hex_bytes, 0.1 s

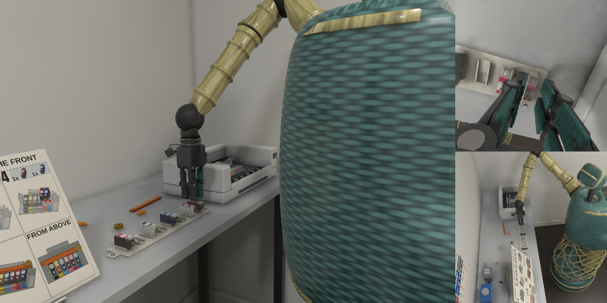R -115 345 1094, 0 100 0, 52 1 85, 23. Base. Camera 409, 0 20 98, 100 2 0

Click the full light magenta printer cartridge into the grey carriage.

7FF7FD83A800800800CB9800800800
